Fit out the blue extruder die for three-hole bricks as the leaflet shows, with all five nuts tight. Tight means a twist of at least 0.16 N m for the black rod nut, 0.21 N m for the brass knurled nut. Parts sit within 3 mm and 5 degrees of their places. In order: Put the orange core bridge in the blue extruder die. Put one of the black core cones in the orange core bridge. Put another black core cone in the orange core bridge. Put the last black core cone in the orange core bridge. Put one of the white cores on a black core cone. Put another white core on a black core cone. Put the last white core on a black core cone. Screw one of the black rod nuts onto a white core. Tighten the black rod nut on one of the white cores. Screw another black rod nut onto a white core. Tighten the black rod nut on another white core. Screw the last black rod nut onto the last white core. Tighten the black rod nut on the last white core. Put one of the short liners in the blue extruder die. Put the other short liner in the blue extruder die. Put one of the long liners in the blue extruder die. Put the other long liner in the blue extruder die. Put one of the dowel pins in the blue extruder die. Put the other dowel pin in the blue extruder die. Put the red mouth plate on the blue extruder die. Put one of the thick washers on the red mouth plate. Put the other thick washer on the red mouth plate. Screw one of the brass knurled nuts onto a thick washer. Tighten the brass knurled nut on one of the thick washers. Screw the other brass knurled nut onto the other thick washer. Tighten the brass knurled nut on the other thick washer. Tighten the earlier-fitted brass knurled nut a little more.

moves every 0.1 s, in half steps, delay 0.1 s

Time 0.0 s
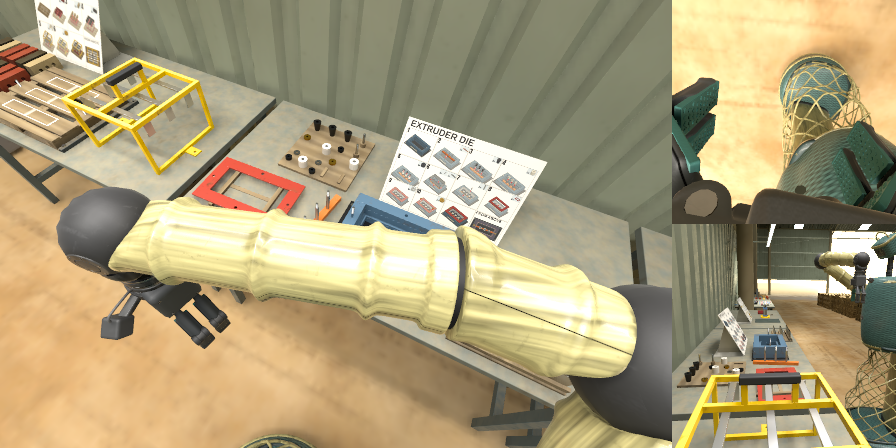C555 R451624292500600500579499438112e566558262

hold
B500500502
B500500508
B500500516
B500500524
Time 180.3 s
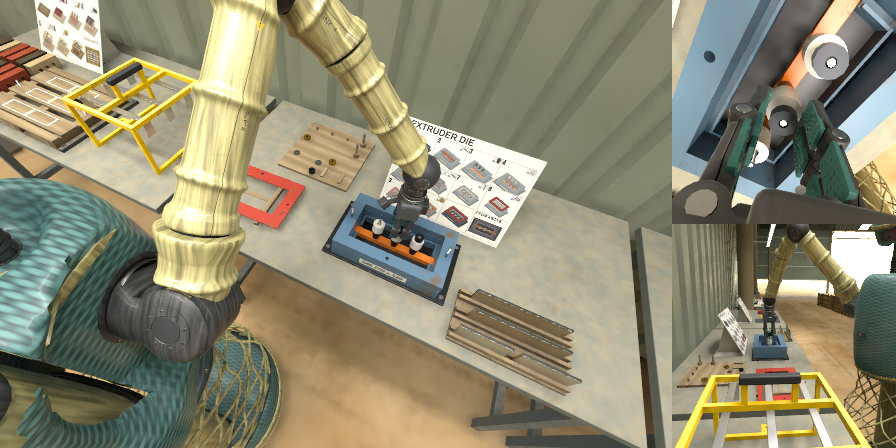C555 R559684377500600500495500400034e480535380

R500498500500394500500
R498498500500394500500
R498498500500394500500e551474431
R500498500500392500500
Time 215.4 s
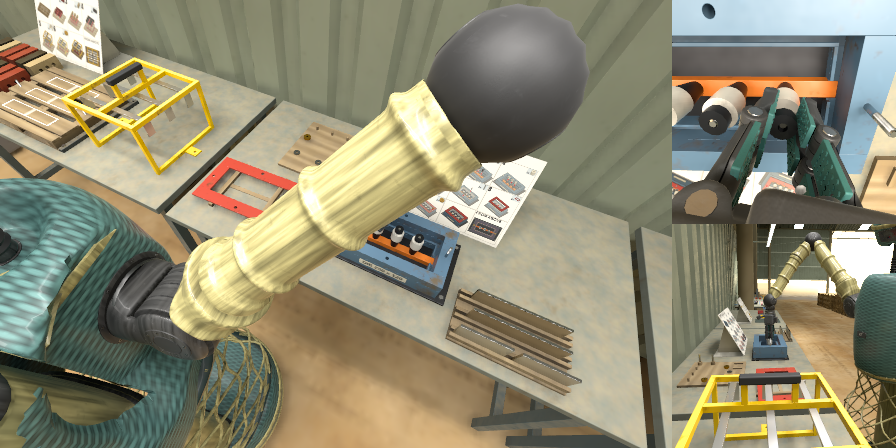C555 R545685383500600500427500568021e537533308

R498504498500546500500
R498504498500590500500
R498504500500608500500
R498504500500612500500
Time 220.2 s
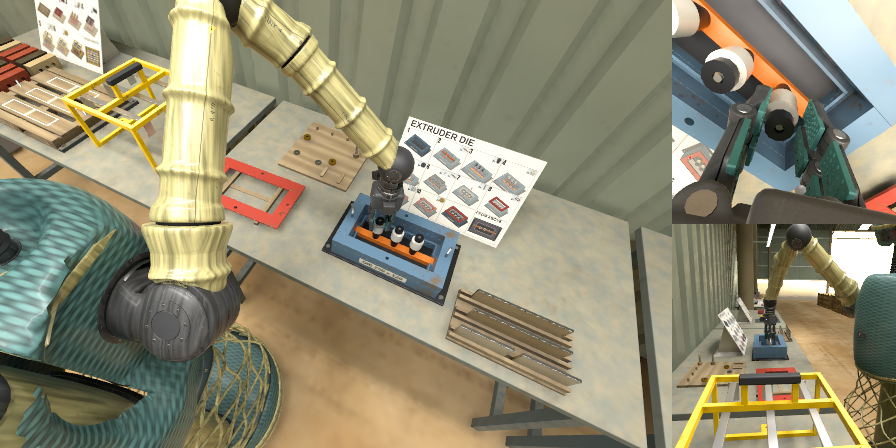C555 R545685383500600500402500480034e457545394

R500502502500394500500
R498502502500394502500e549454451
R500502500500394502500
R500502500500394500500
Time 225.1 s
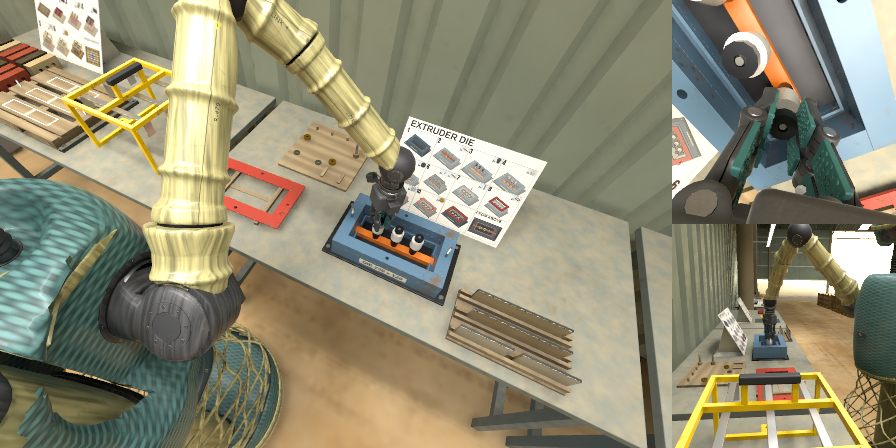C555 R545685383500600500401500488021e455548397

R494506501500606500500
R494506501498606502500
R494506501500606502500e475548533
R494506501500606502500
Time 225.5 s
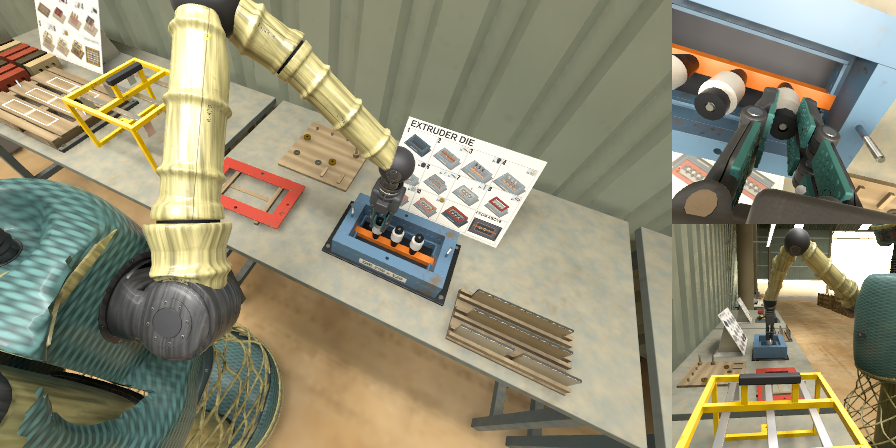C555 R545685383500600500415500553021e450555402

R494506501500606502500e478546528
R494506501500600502513
R494506501500562502500
R494506501500524502500
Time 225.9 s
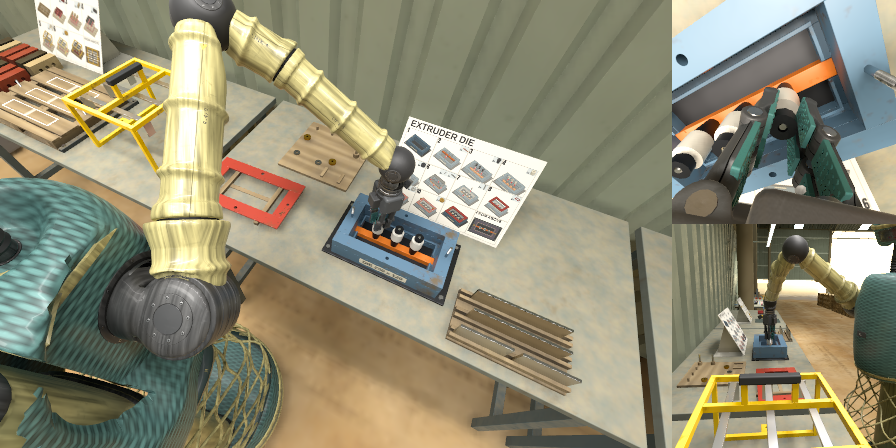C555 R545685383500600500474500597023e445564408

hold
R498506500500494502500
R498506500500458500500e509490494
R498506500502418500500e517476485
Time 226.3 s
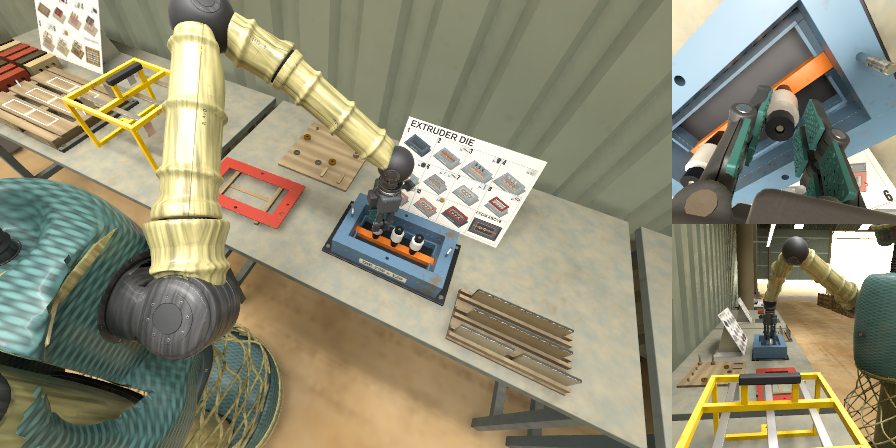C555 R545685383500600500478500598034e445564407

R500504500502400502500
R502504502502396502500e527462477
R501504504502396500500
R500504502502394500500
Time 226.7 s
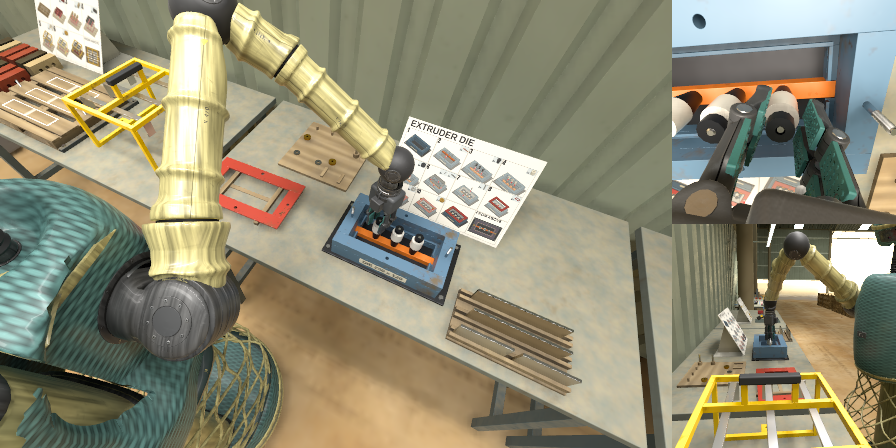C555 R545685383500600500419500559034e450556402

R500504502500394500500e533456468
R500504502500396500500
R500504502502396502500e538456465
R498504502502396502500
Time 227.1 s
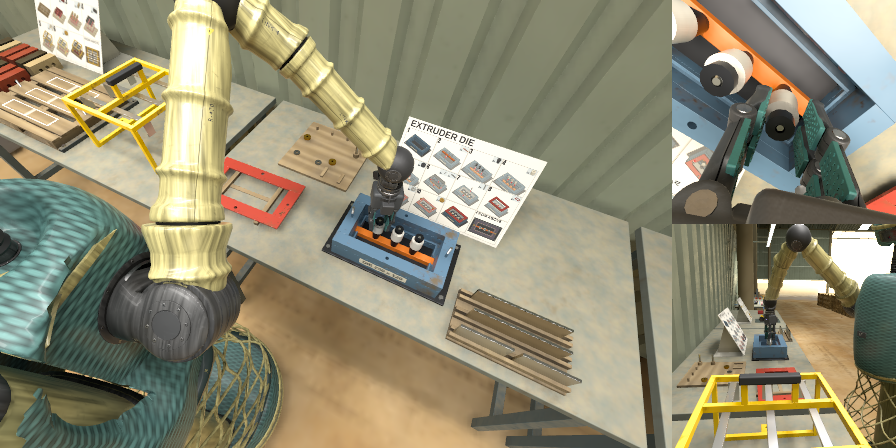C555 R545685383500600500401500485034e457546395

R500504502500396500500
R498504502500398500500
R498504500500396502500e554454446
R498504500500396502500
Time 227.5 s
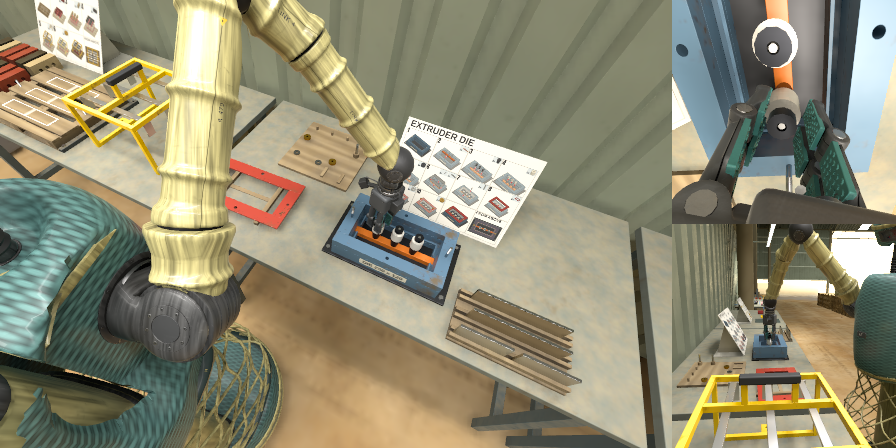C555 R545685383500600500440500420034e467535384

R500502500500396500500
R498502500500396500500e559462441
R498502500500396500500
R500498500500396500500
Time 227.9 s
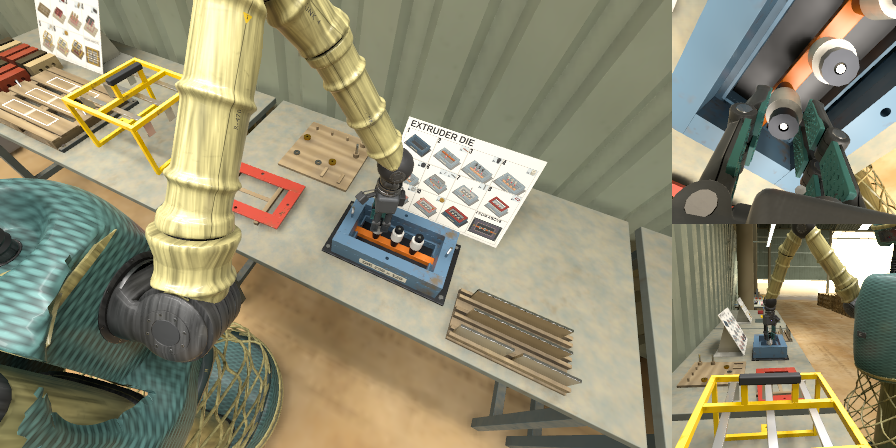C555 R545686383500600500513500401034e480527371

R500498500500398500500
R500498500500398500500
R500498502500398500500e550486445
R500498502500398500500
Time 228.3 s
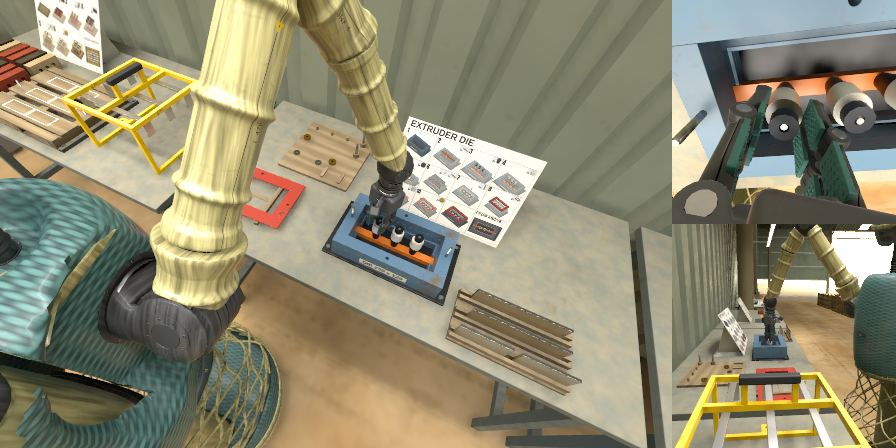C555 R545686383500600500579500439034e492523358

R498500500500398500500
R498500498500396500500
R498498500500398502500
R498500500500396502500e550500449
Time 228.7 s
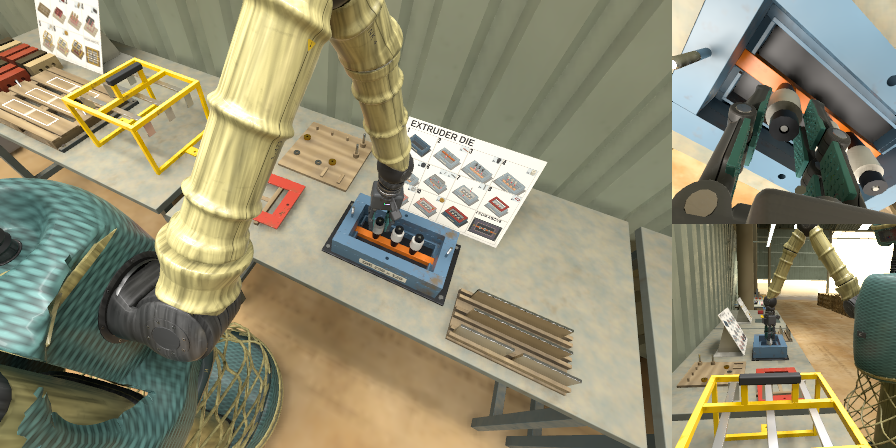C555 R545686383501600500599499512034e503521346

R498500500500398500500
R500500500500404500500
R500498500500440500500
R500500500500480500500
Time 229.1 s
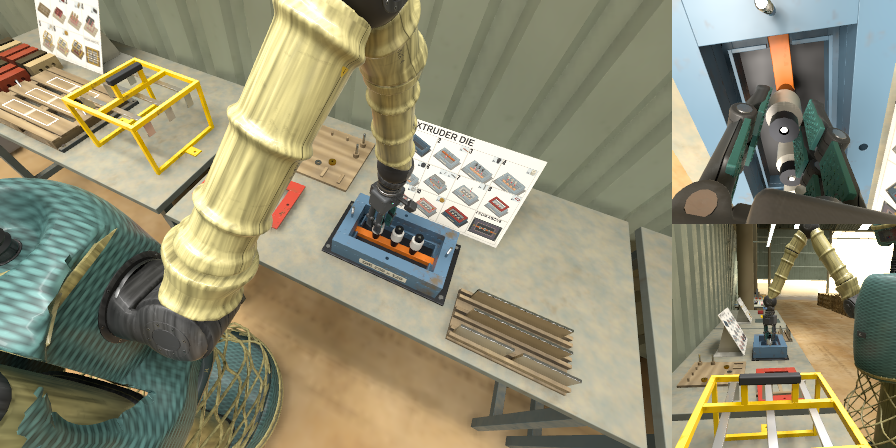C555 R545686383500600500567500574034e511522337

R498500502500498500500
R498498502500500500466
hold
hold
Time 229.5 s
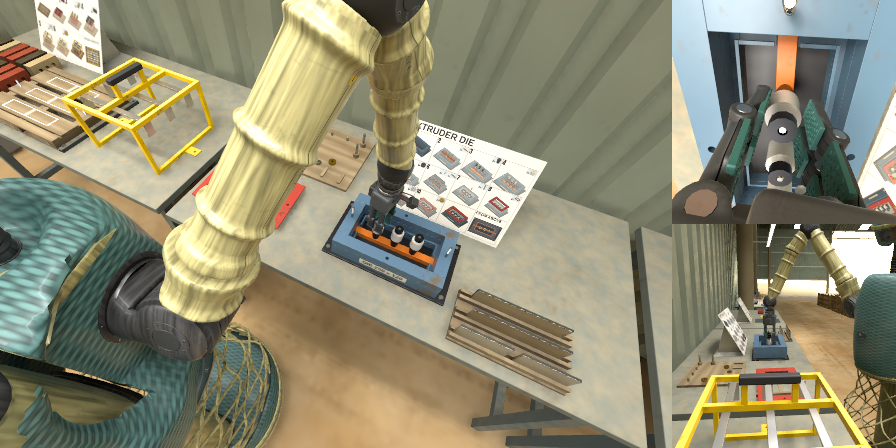C555 R545685384500600500564500577030e511521337

R498504498500502500500
hold
R498504498
hold
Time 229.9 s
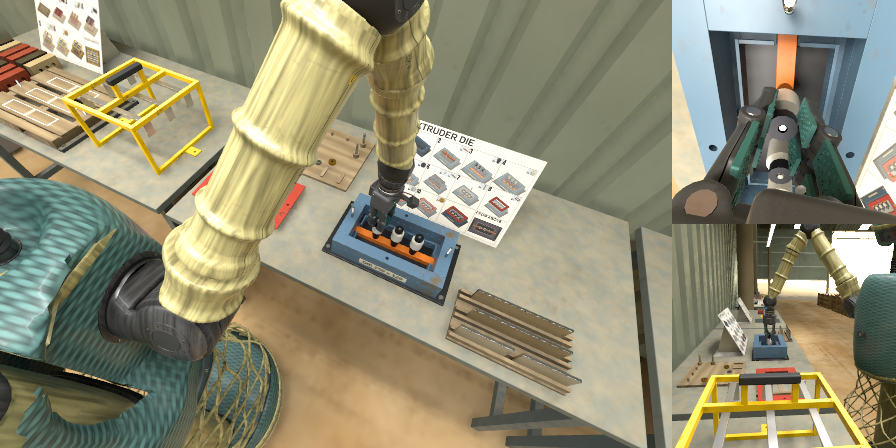C555 R545685384500600501564499576023e511521337

hold
R498504498500544500500
R498504498500586500500
R498504500500604500500
R498504500498606502500
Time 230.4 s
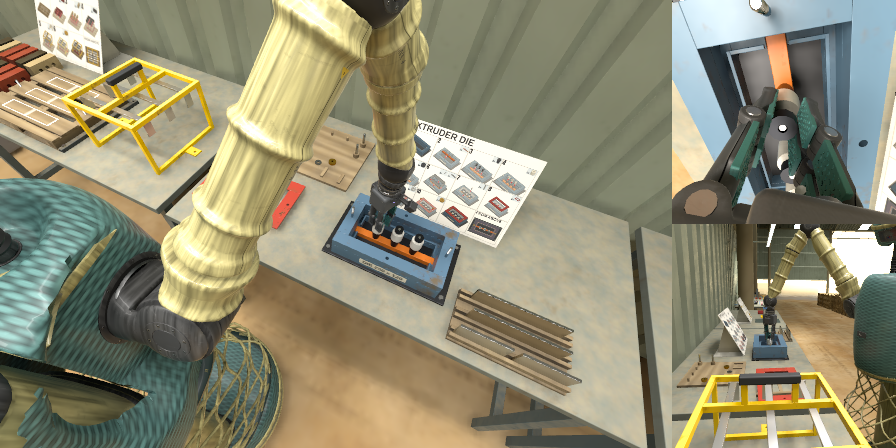C555 R545685384500600501589499546023e505521343

R498504498498606502500
R497504497498604500500e444508564
R496504499498606500500
R496504499498606500500
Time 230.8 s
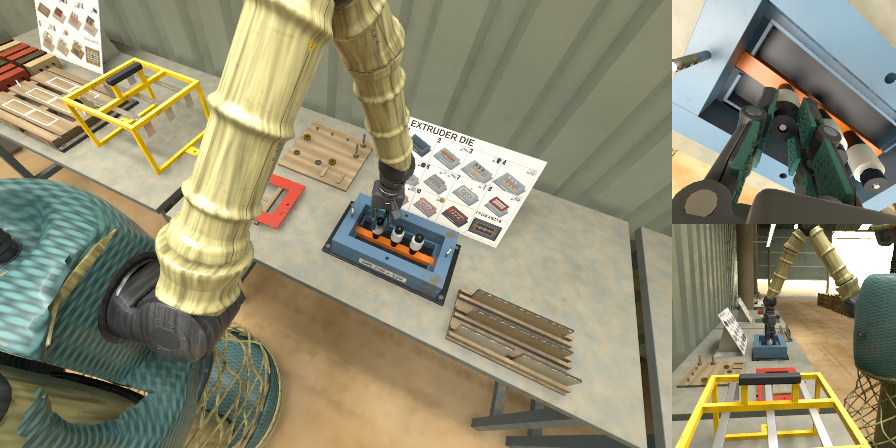C555 R545685383500600501598500480022e497521352

R496506499500608500500
R496506499500606500500e443522566
R496506499498606500500
R496506501498606500500
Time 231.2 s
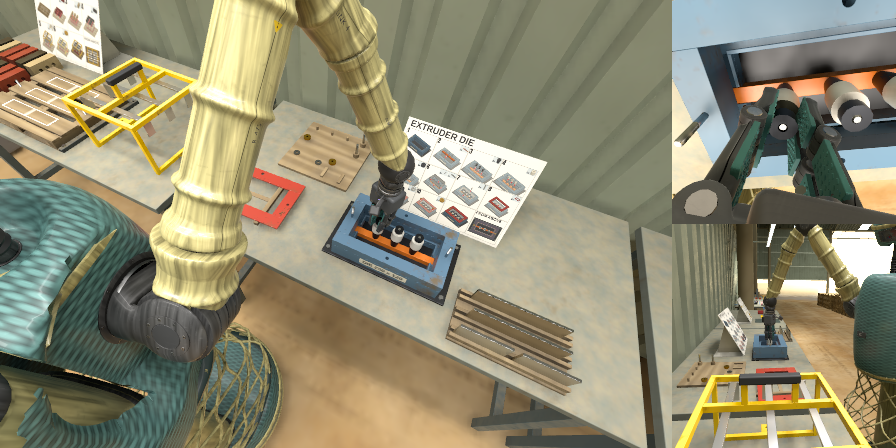C555 R545685383500600500547500412021e482526368

R496506501500606500500
R496506499500606500500
R496506499498604502500e440548573
R496506501498606502500
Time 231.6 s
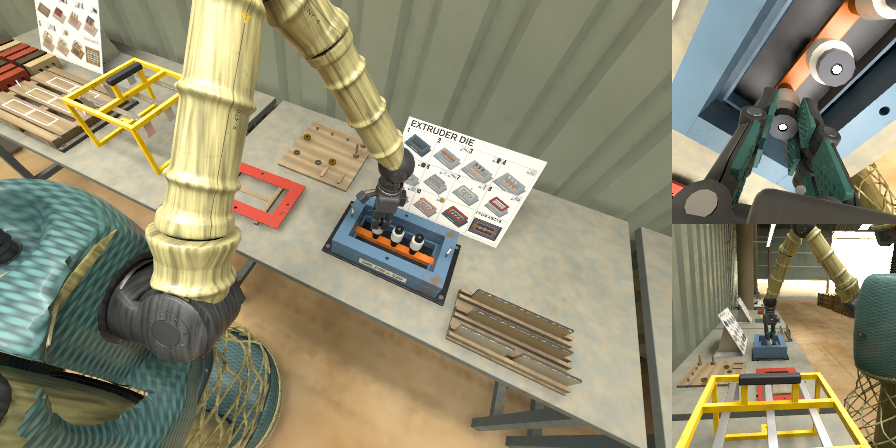C555 R545685383500600500473500404021e470533381

R494506501498606500500
R494506501498608500500e446558562
R494506501500606502500e451558557
R494506501500606502500
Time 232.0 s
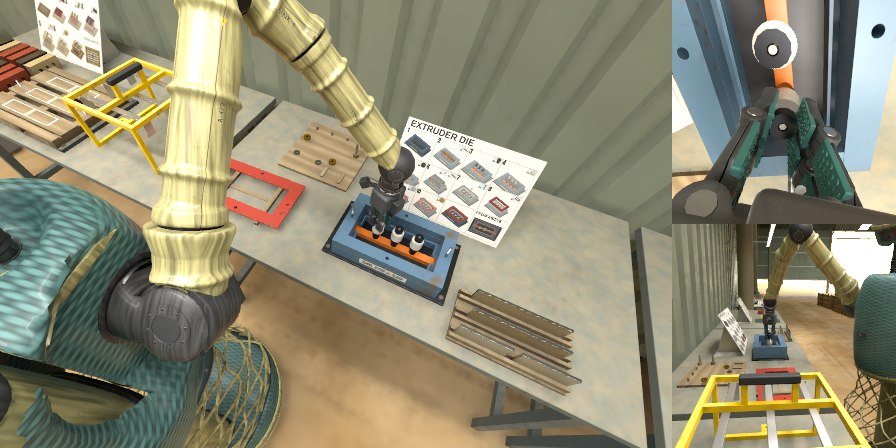C555 R545685383500600500413500450021e459544393

R494508499498606502500
R494508499498606502500e466556544
R494508501500606502500e467554540
R494508501500604502500e470552537
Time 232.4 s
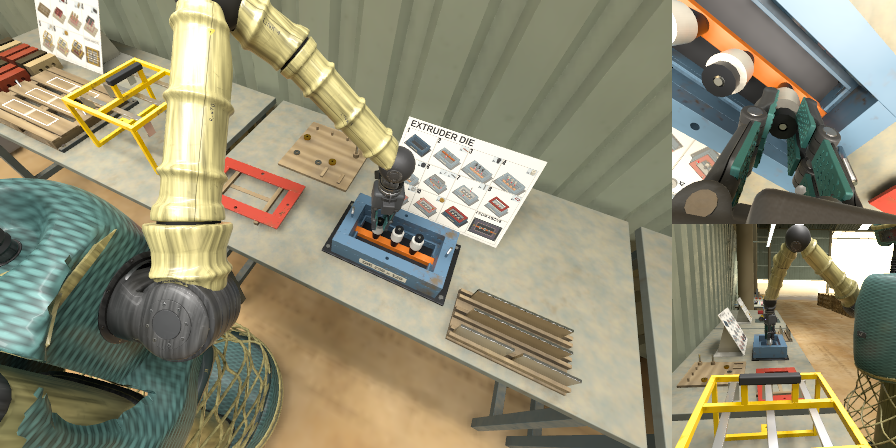C555 R545685383500600500403500525021e451554401

R494508501498606502500e475550531
R494508501500606502500e480546528
R494508501500606502500e481544524
R494508501500600502513e483540521
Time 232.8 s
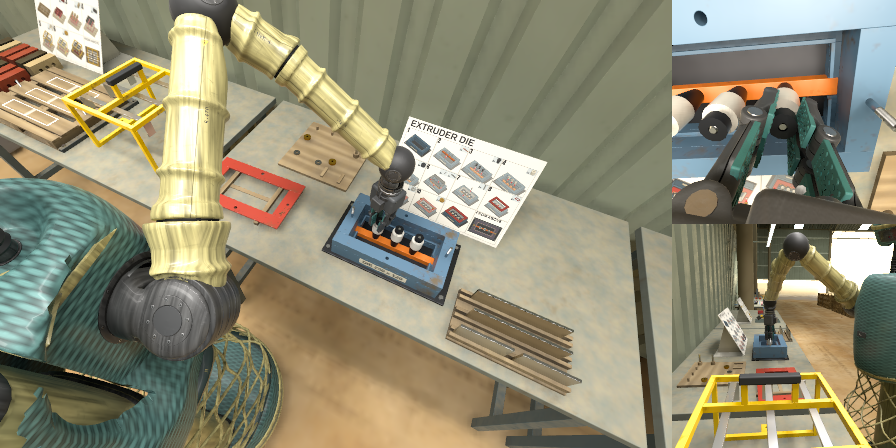C555 R545685383500600500448500585021e446563407

R494508501500564502500
hold
hold
hold
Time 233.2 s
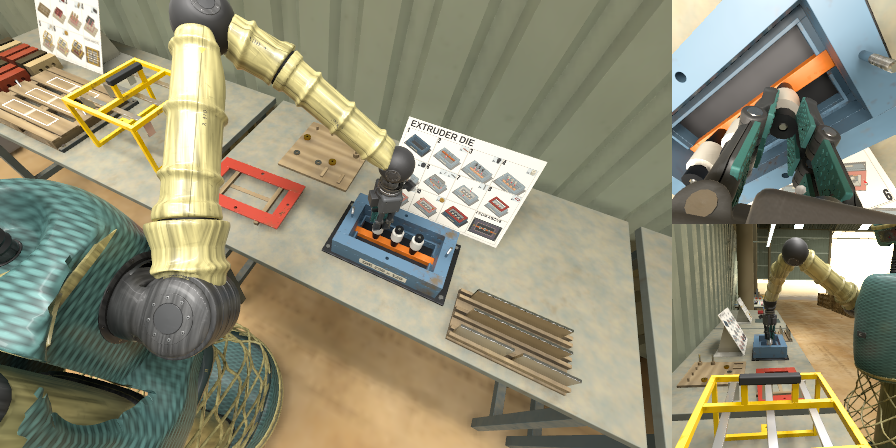C555 R545685383500600500483500598024e444566408

hold
R498508500500494502500
R498508500500458502500
R498506500502418502500e521472486
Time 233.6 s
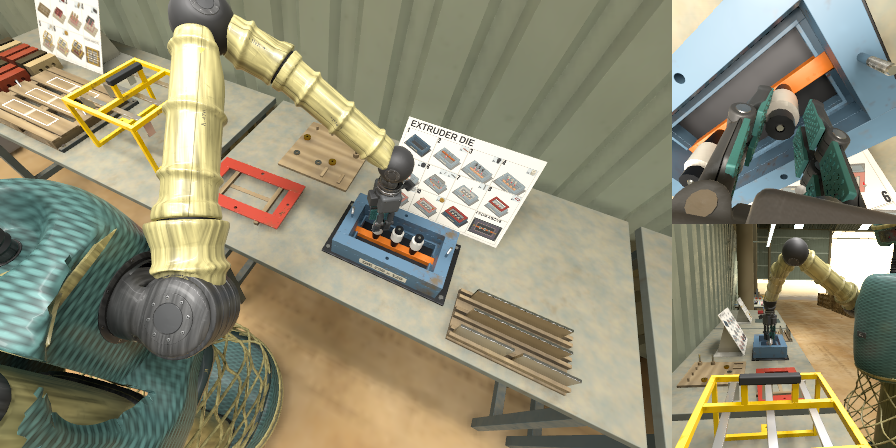C555 R545685383500600500477500597034e445565408

R498506500502398500500
R500506502502394500500e525462479
R499506504502392502500
R500506502502390502500e535456471
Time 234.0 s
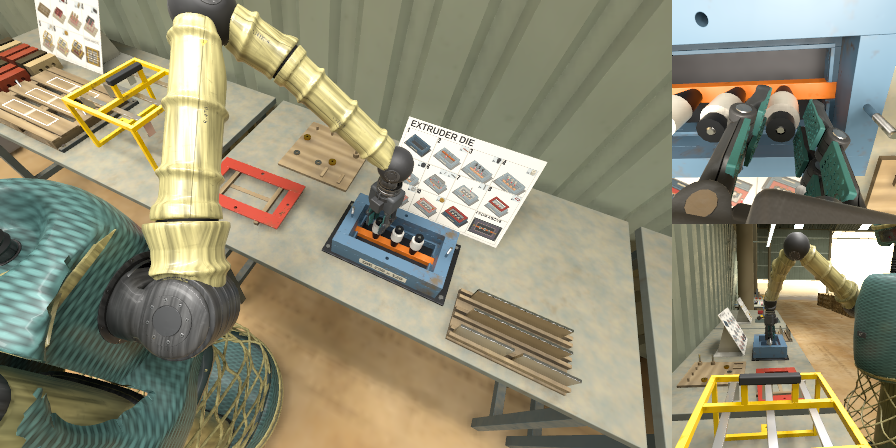C555 R545685383500600500417500556035e450556403

R500506502502390500500
R500506502502388500500e538452463
R497504503500388502500
R497504503500388502500
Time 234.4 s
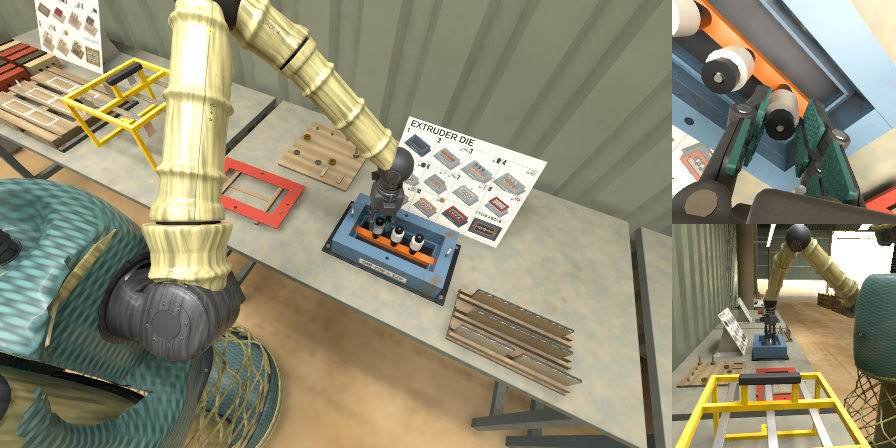C555 R545685383500600500401500488034e455549397

R500504502500388502500e552448450
R498504500500388500500e554452448
R498504500500388500500
R498504500500388500500e562452438
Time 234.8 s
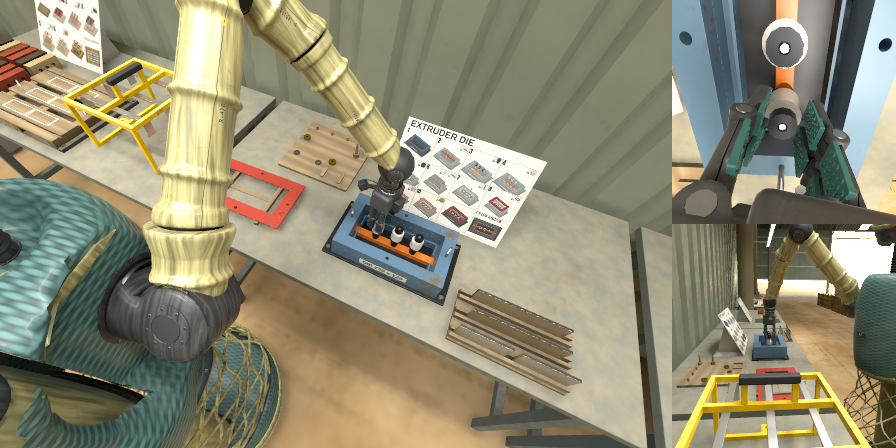C555 R545685383500600500451500413034e468535383

R498504500500388502500
R498502500500388502500
R498502500500388500500e563468434
R500502500500390500500
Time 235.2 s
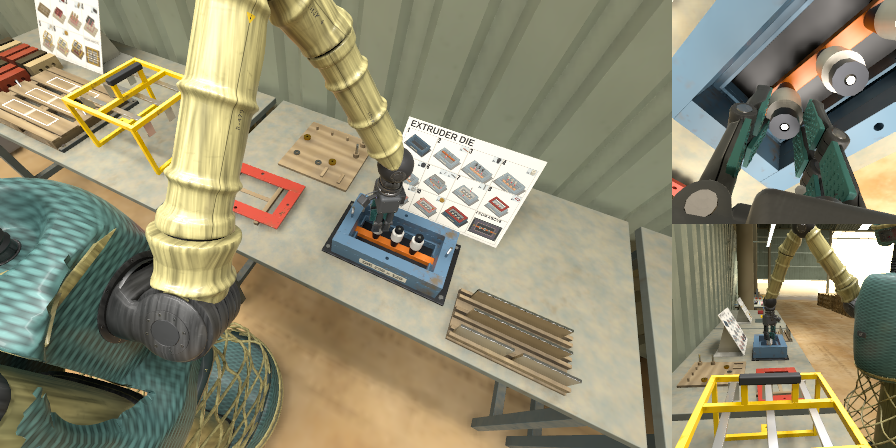C555 R545686383500600500532500405034e481526369

R500502500500390500500
R500502500500388500500
R500502500500388500500e558486441
R500502500500390500500
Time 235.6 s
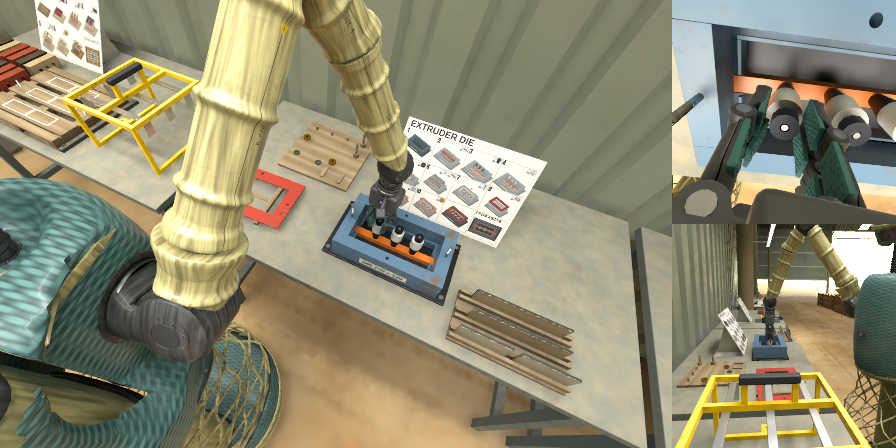C555 R545686383500600500591499459034e494522356

R500502500500390500500
R500502500502390500500e553498444
R498502500500390502500
R498502500500392500500
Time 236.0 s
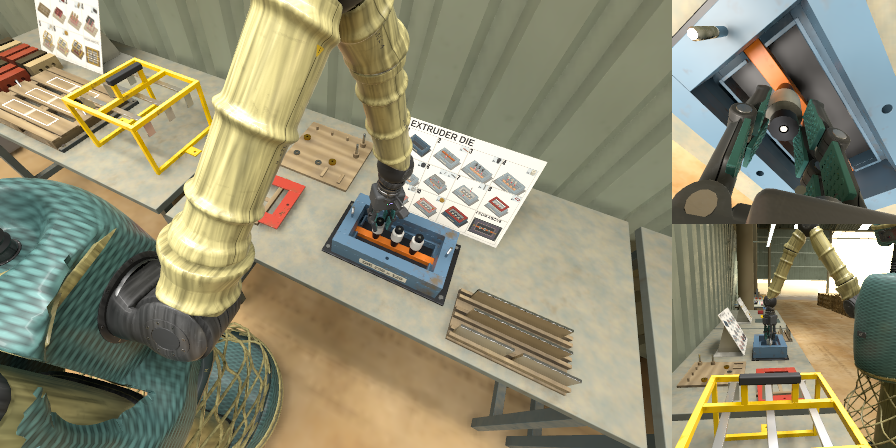C555 R545686383500600500592500540034e505521344

R498502500500426500500
hold
R500502500500496500500
R500502500500500500490
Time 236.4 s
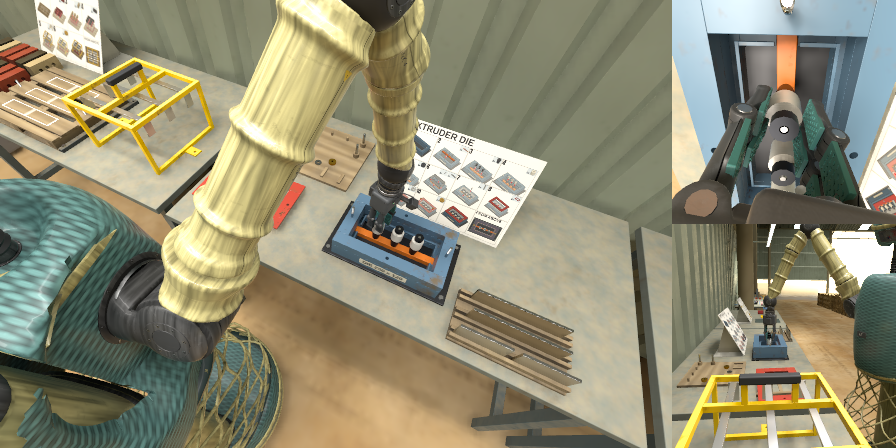C555 R545686383500600500566500575033e510521339

R500502500500502500465
hold
hold
hold
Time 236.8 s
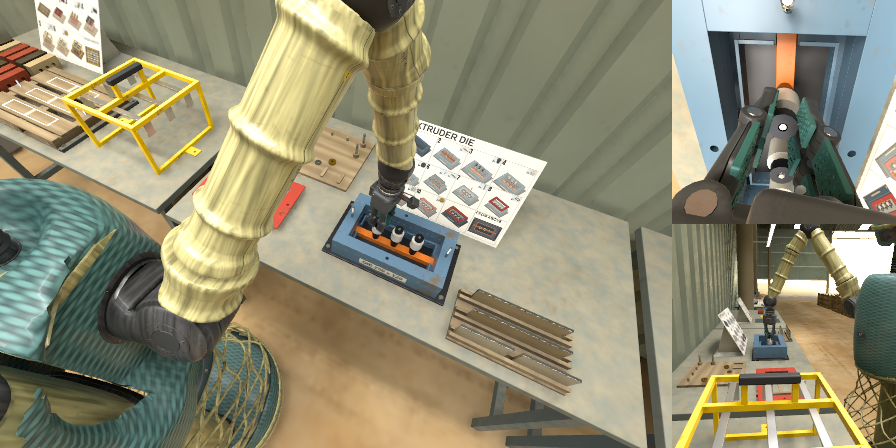C555 R545685383500600501566500575021e510521338

hold
R498506500500546500500
R498506500500588500500
R496506499500606500500
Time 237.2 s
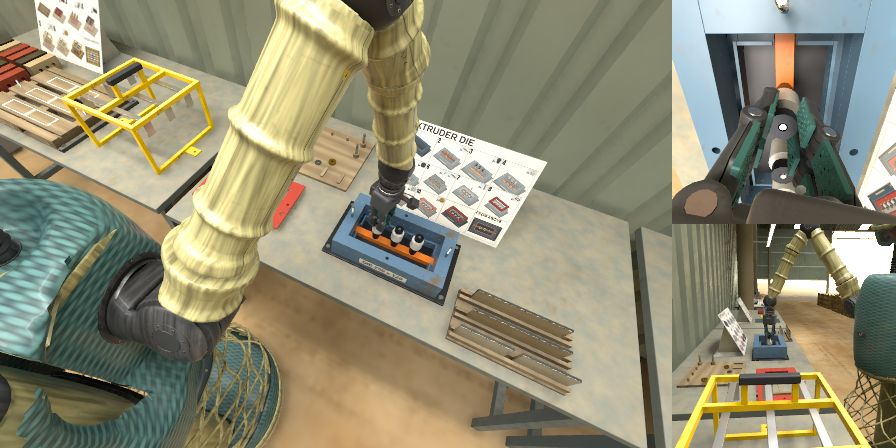C555 R545685383500600501580500560021e506521343

R496506499500606500500
R496506499500608500500
R496506499500608500500e448510565
R496506499498608502500
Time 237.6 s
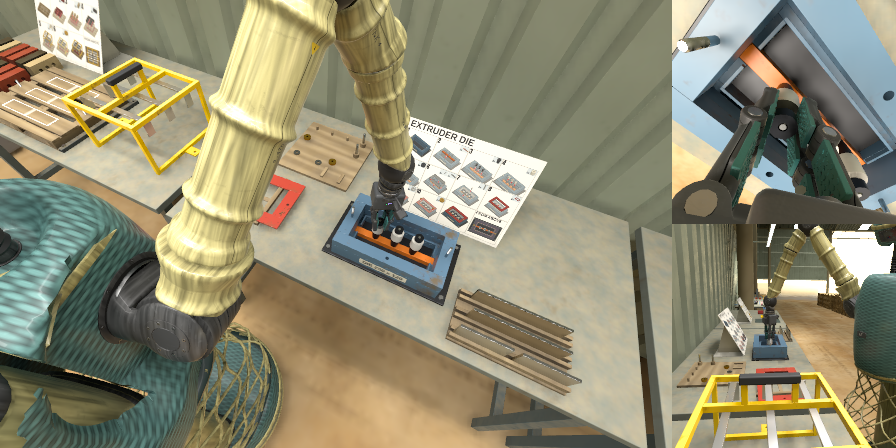C555 R545685383500600501599500488021e495521354

R496506501498608502500
R496506499500608500500
R496508499500608500500
R496508501498608500500e438532573
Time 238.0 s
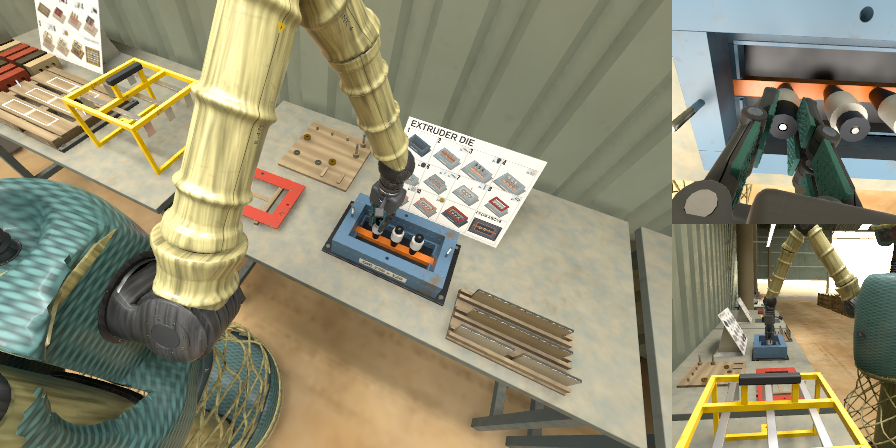C555 R545685383500600501562500422021e485524365

R496508501498608502500e432540578
R496508501500608502500e437544575
R494508501500608500500e440546573
R494508501498608502500
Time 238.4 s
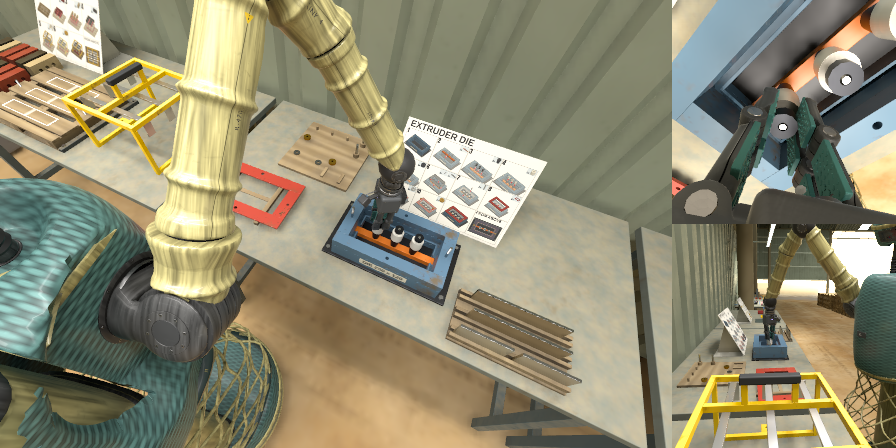C555 R545685383500600500490500401021e471532380

R496508501498608502500
R494508501498608502500
R494508501498608500500e449560559
R494508501498608502500e451562557
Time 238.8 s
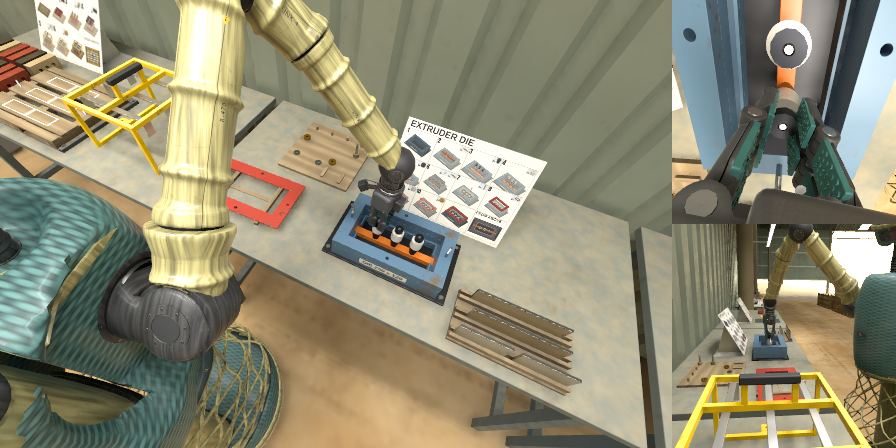C555 R545685383500600500423500436021e460542392

R494508501500608502500e458560552
R494510501500608502500e461558547
R494510501498608502500e467556542
R494510501498606502500e472554537
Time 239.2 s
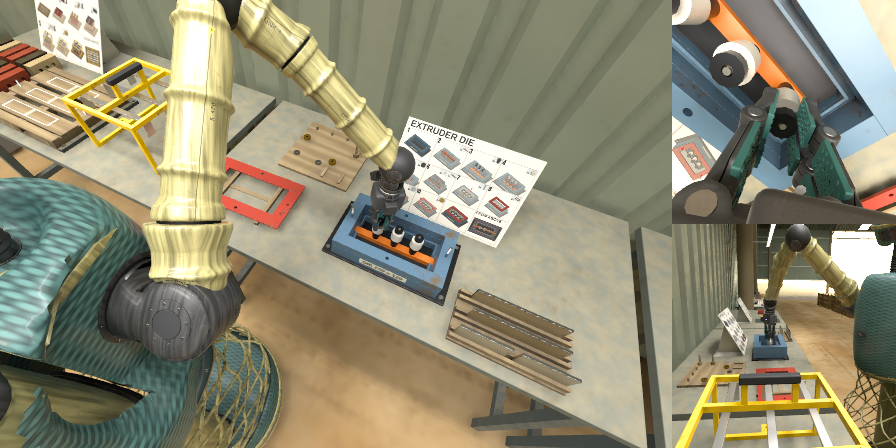C555 R545685383500600500400500508021e452553400

R494510501500608502500e472552535
R494510501500608502500e475550531
R494510501498608502500e478548528
R494510501500608502500e482546525
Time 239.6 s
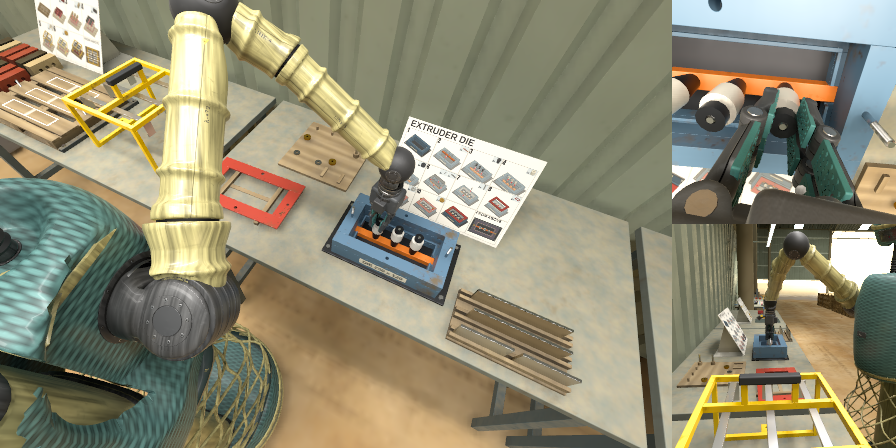C555 R545685383501600501434500575021e446562406

R494510501500600502513e483542523
R494510501498564502500
hold
R498510502500506502500
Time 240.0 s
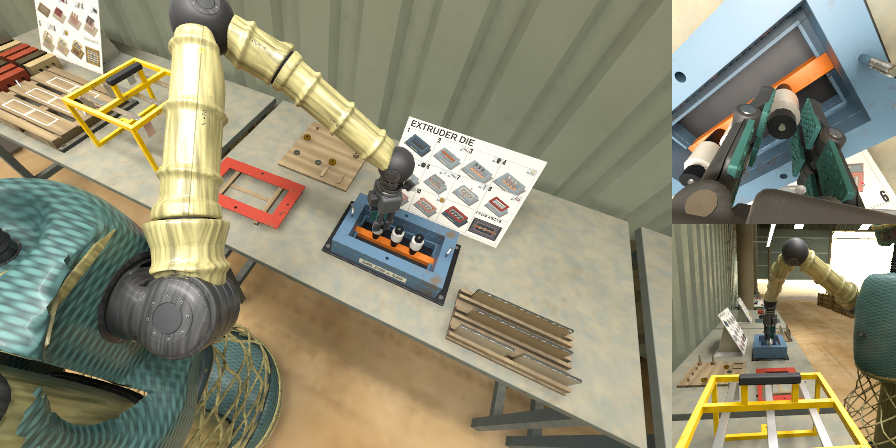C555 R545685383500600500484500599033e444567409

R498508502502496502500
R497508503502458500500
R497506503502416500500e515474487
R499506504502396500500
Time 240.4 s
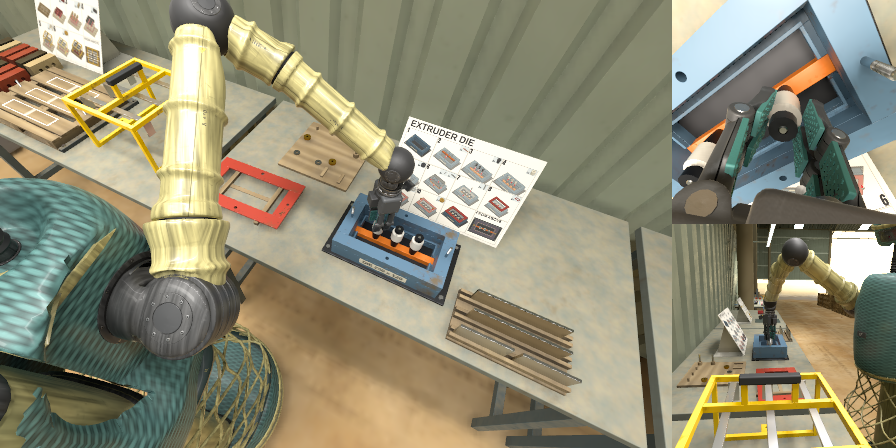C555 R545685383500600500464500593034e445564407

R499506504502392502500e525464479
R499506504502392502500
R499506504502390500500e528458473
R499506506502390500500
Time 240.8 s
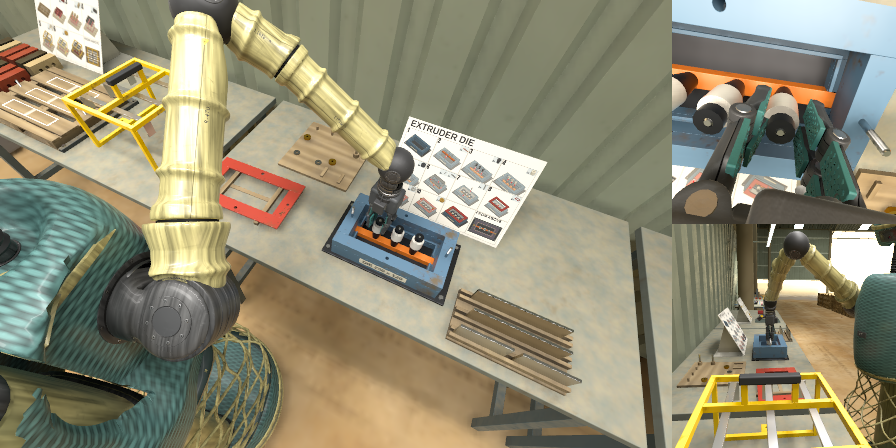C555 R545685383500600499412500548035e449557403

R498506508502390502500
R498508510502390502500e540454464
R497508505502392502500e541456462
R495508505500392502500e546454457
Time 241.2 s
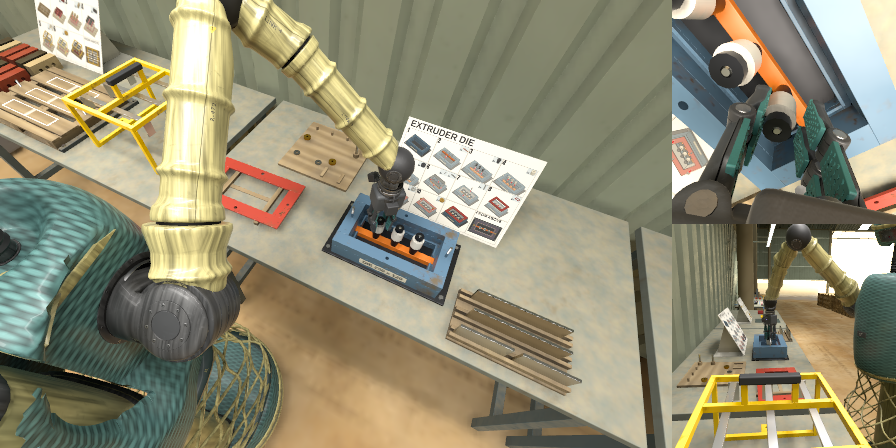C555 R545685383501600500408501460035e458545394

R495508503500390502500e554452450
R497508503500390502500e558452447
R498508502499390504500e563454442
R498506502499392504500e566458438
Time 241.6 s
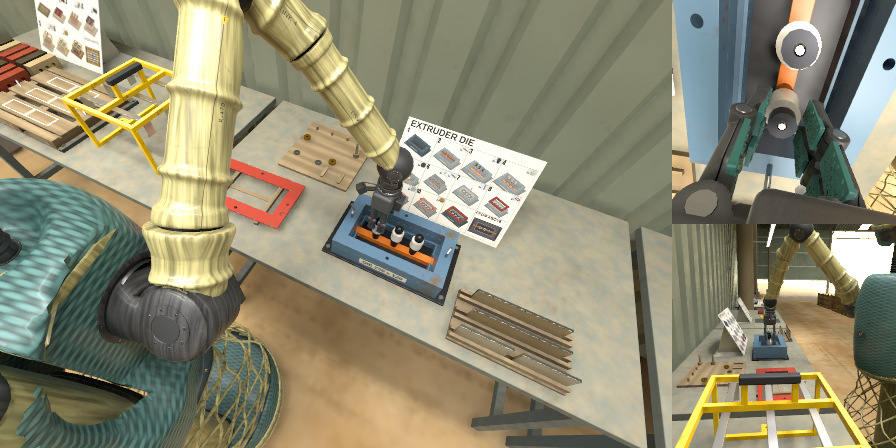C555 R545685383501600500466500406034e469534382

R496506501500392502500
R496506499500392502500e567466436
R498506500500392502500
R498506500500392502500
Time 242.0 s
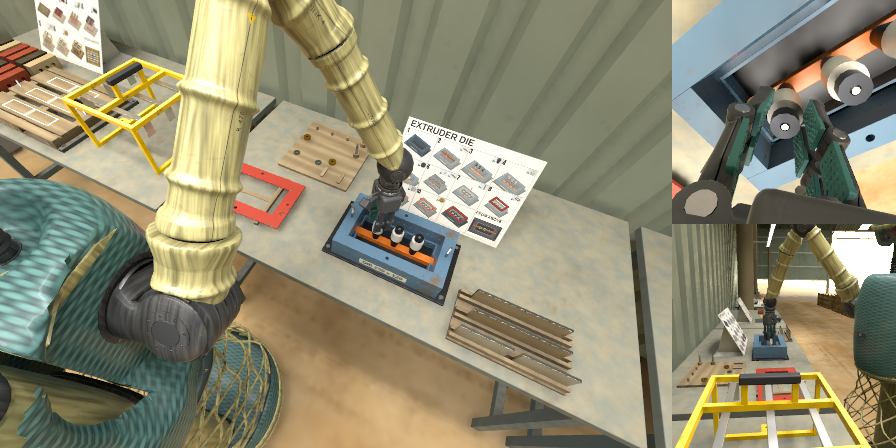C555 R545685383501600500545500411034e482526368

R498506498500392500500e561482441
R500506498500392500500
R500506500500392500500
R500506500500392500500
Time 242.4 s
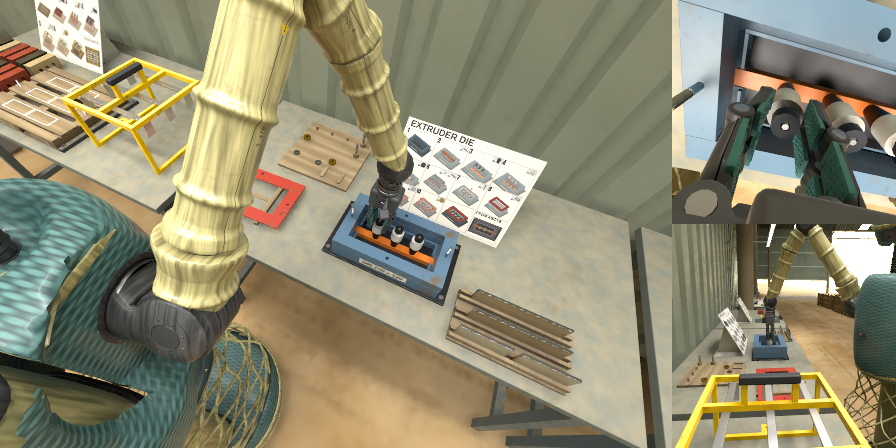C555 R545685383500600500596500471034e495522355

R500506500500392500500
R500504502500392500500e551500452
R500504502500400502490
R500506502500438502490
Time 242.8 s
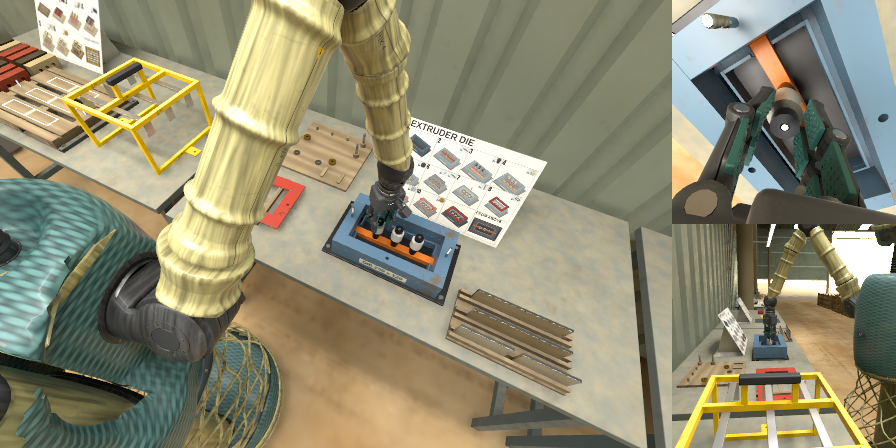C555 R545685383501600500587499549034e505521344

R498506502500478500490
R496508501500496500490
R498508502500502500490
R498508500500502500490
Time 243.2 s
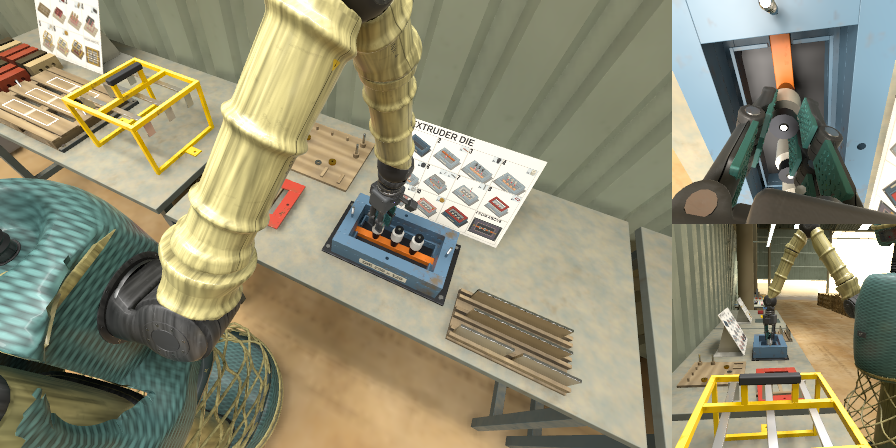C555 R545685383500600500576500566022e506521342

R498508498502502500490
R498508498500502500490
R498508498500502500490
R498508500
